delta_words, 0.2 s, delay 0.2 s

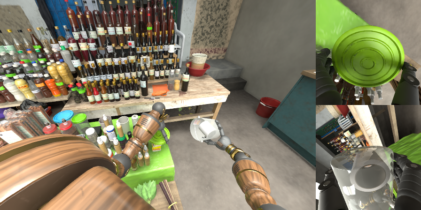R 355 640 539, -40 11 91, -34 91 -25, 126, tips 0 -84 140, 23 61 147, 0 63 147, -23 65 146. L 4 671 537, 0 100 0, 66 0 -76, 126, tips 0 87 137, 23 -91 136, 0 -91 135, -23 -89 137. Camera 805, 0 61 79, 100 0 0

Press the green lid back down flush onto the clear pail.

R up 1 near 1 tipaway 0 close 12t500543511i500472501m500469502r500468502 L left 1 up 1 near 1 tipaway 0t500496502i500504503m500505503r500505503
